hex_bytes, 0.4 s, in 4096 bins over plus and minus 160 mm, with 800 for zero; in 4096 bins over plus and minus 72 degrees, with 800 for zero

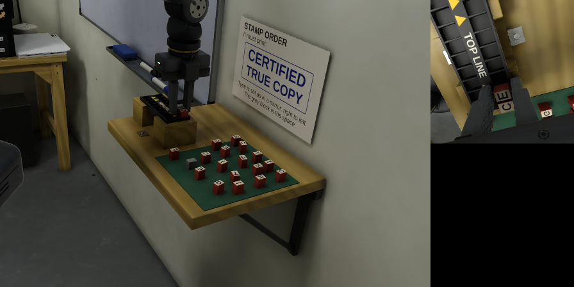R -42 397 912, 0 100 0, 85 0 53, 23. Base. Camera 1304, 4 47 88, 100 -9 0

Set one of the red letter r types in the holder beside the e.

716834679800800800C97800800800
